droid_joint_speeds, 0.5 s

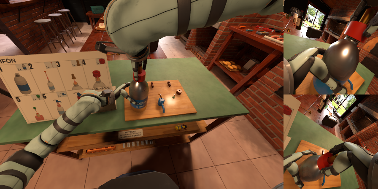R joints 144 47 -104 108 124 -100 144, 505 -54 237, 1 0 -100, 88 -48 1, 42, tips 12 9 105, 20 64 105, 5 64 105. L joints 48 34 -33 113 70 -45 84, 506 -46 120, -20 -93 -31, -98 21 -1, 81, tips 13 21 97, 18 -100 97, 3 -101 99. Torso joints 157. Base. Camera 206 -12 464, 64 -12 -76, -14 -99 4

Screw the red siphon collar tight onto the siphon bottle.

[0.00, -0.01, 0.00, -0.01, 0.01, 0.00, 0.01, 0.66, 0.000, 0.000, 0.000, 0.000, 0.000, 0.000, 0.000, 0.000, 0.000, 0.00, 0.00, 0.00, 0.00, 0.00, 0.00, 0.00, 0.00, 0.000, -0.017, 0.009, 0.000, 0.014, 0.009, 0.000, 0.017, 0.010, 0.000, 0.000, 0.000, 0.000]
